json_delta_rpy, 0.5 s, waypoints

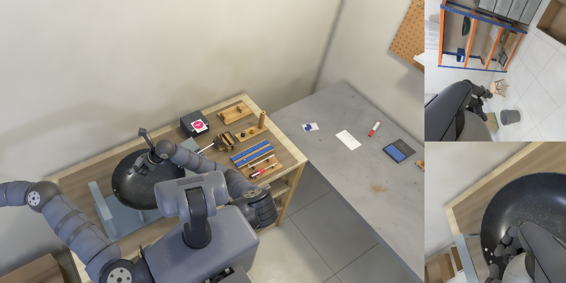R 520 64 301, -3 89 -46, 64 -33 -69, 5, tips 18 32 106, 18 62 108, 6 43 74, -10 40 66, -21 39 60. L 440 672 325, -57 -5 -82, 8 -100 0, 71, tips 15 12 123, 15 -105 124, 7 -43 74, -10 -40 66, -21 -39 60. Base. Camera -300 174 1478, 53 -32 -78, -50 -87 2

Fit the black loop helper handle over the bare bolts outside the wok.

{"right": {"position": {"x": 0.2, "y": -2.0, "z": -0.2}, "thumb": {"thumb_x": -0.1, "thumb_y": -0.5, "thumb_z": -0.1}, "index": {"index_x": 0.7, "index_y": -0.4, "index_z": -0.1}, "middle": {"middle_x": 0.0, "middle_y": 0.1, "middle_z": 0.2}, "little": {"little_x": 0.2, "little_y": 0.0, "little_z": 0.1}}, "left": {"position": {"x": 2.0, "y": -1.9, "z": 0.0}, "rotation": {"roll": 0.1, "pitch": 0.0, "yaw": 0.0}, "thumb": {"thumb_x": 0.1, "thumb_y": 0.1, "thumb_z": 0.0}, "index": {"index_x": -0.2, "index_y": -0.1, "index_z": 0.0}, "middle": {"middle_x": 0.0, "middle_y": 0.0, "middle_z": -0.6}, "ring": {"ring_x": 0.0, "ring_y": -0.2, "ring_z": -0.8}, "little": {"little_x": 0.1, "little_y": 0.0, "little_z": 0.1}}, "base": {"forward": 0.0, "left": 0.0, "turn_left": -9.4}}
